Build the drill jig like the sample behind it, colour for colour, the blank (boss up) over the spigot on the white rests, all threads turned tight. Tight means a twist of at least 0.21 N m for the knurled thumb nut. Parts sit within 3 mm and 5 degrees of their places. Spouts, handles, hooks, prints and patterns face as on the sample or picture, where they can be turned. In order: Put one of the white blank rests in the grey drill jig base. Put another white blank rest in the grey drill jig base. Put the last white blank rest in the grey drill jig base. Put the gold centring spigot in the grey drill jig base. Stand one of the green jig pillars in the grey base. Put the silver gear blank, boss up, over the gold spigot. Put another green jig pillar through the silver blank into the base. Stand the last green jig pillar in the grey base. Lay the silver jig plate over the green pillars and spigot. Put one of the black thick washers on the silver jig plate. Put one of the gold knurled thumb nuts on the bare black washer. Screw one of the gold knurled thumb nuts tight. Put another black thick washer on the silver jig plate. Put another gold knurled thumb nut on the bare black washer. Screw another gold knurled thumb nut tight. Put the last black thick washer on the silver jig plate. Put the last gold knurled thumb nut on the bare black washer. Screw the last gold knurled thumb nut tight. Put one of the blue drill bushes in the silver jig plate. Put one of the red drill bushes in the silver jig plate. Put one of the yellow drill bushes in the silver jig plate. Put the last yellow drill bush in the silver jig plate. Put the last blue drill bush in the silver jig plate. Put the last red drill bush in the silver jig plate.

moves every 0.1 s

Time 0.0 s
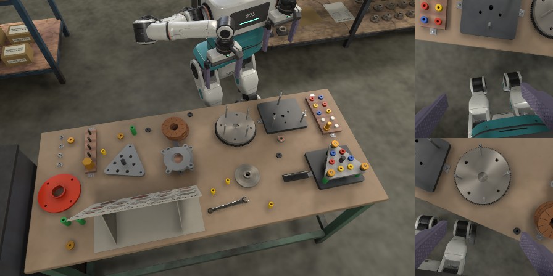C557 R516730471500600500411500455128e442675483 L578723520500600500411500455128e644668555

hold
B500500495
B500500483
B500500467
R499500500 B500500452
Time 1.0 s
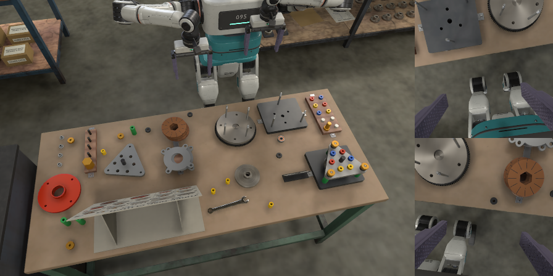C557 R482730481500600500401500485128e418676513 L557723509500600500401500485128e632668523

B500500452
R501500500 B500500467
B500500483
hold
R501500499 L501500500
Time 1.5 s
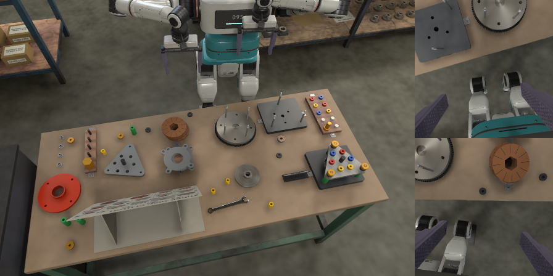C557 R474730486500600500400500493128e411676526 L551723507500600500400500493128e625668512

hold
hold
hold
L507502497500499500460
L515505493500497500460
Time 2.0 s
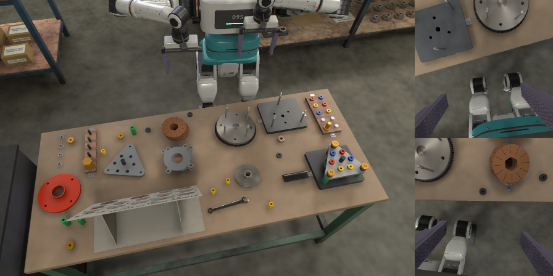C557 R474730485500600500400500493128e411675525 L553723506500600500400500492128e626669513

L526508487500494500460
L535511483500492500500
L542512480500491500500
L545513479500490499460e532516518
L544514478500490499460e529515519
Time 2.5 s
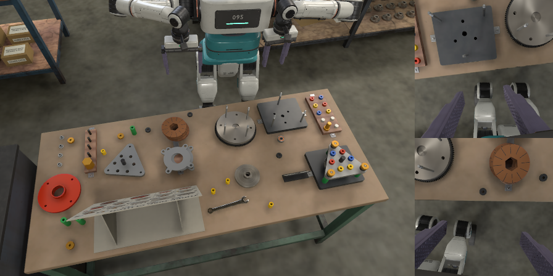C557 R474730485500600500400500493128e411675525 L574730496500600500403500476059e642677520

L544514478500491500460e526517519
L545514478500491500479e524517519
L545513478499490499500
L544513478499490499500
L543513478500490499500
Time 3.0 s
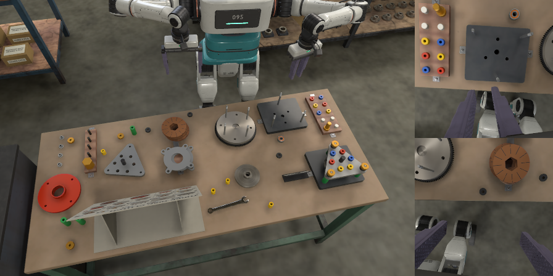C557 R474730485500600500400500493128e411675525 L598737484499600500409499459028e654687530

L544514478500490499500
L545514478499490499500
L545513478499491499500
L544513478500491500500
L543513478500490500500e504504506
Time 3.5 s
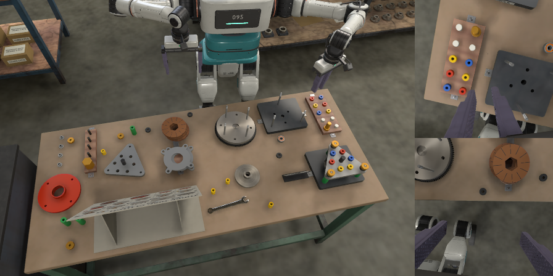C557 R474730485500600500400500493128e411675525 L623745473499600501418500443028e659693536

L544514479499490499500
L543514479499490499500
L540518480499489499500
L533527482499488499500
L526536486500488499500
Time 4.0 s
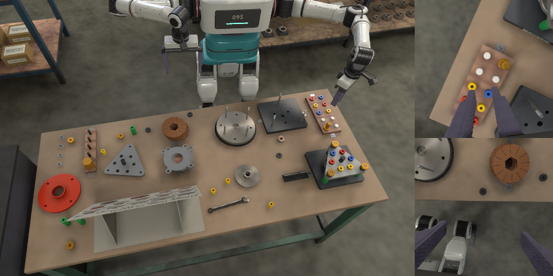C557 R474730485500600500400500493128e411675525 L644756463500600501432500427028e660697536

L516542491499490499500
L508542495499492500500
L504533498499494500500
L501520499499496500500
L499509500
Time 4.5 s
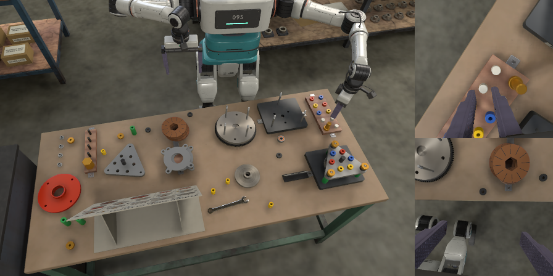C557 R474730485500600500400500493128e411675525 L648773461500600500441500419028e660703535

hold
hold
hold
L501505499
L501511499
L501515500
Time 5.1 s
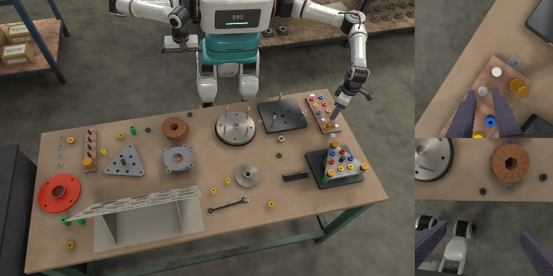C557 R474730485500600500400500493128e411675525 L648777461500600500441500419028e660704535

L500515500e499501498
L500514500
L500511500
L500507501
hold
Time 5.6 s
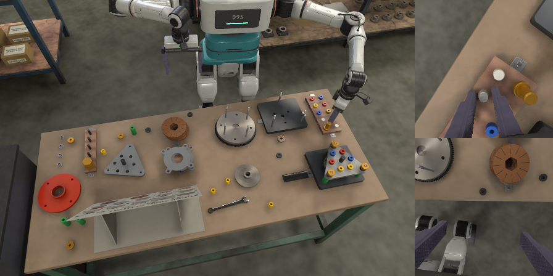C557 R474730485500600500400500493128e411675525 L648782461500600500441500419028e660705534

hold
L500499500500500500472
hold
hold
hold
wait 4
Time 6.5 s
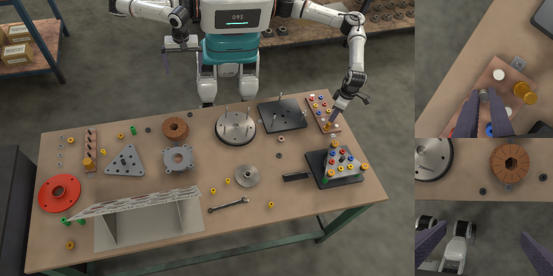C557 R474730485500600500400500493128e411675525 L648782461500600500441500419017e660705534

L500493500
L500483500
L500469500
L499459500
L496452501
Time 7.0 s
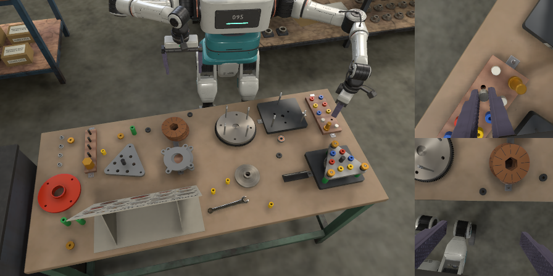C557 R474730485500600500400500493128e411675525 L648770461500600499441499419017e660701535

L492451502501500499500
L485455503
L477463505
L468477508e497488499
L461489510
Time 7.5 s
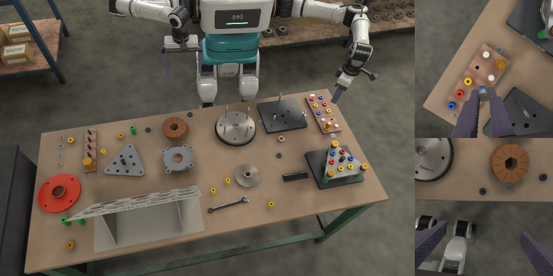C557 R474730485500600500400500493128e411675525 L638749463501600500441500419017e659694534

L456497510
L452499511
L450500512
L451501512
L457507510
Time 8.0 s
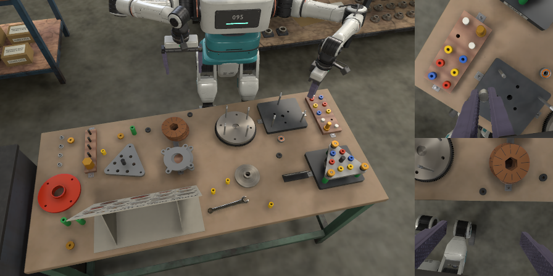C557 R474730485500600500400500493128e411675525 L612748469501600500441501419017e655692529

L464515509e493500490
L473529507e495505492
L480540505500500501500e497512493
L488545503e499516495
L494543501
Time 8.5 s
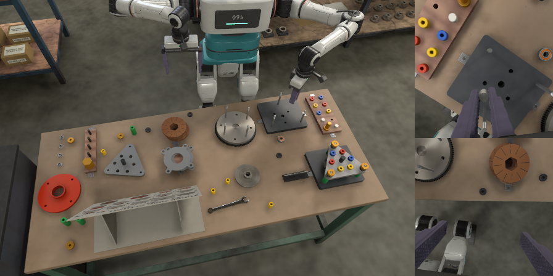C557 R474730485500600500400500493128e411676525 L598764472501600500441501419017e652696524

L497533500
L499521500
L500510500
hold
hold
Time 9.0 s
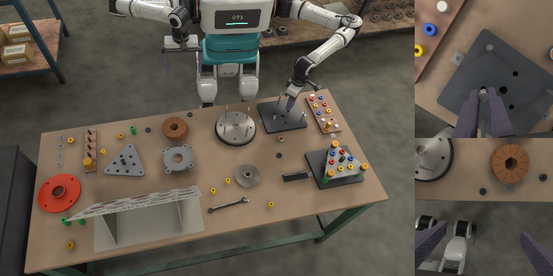C557 R474730485500600500400500493128e411676525 L597775472500600500441500419017e652701523

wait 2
L501504500
L501508500
L501510500
L500509500
L499510500
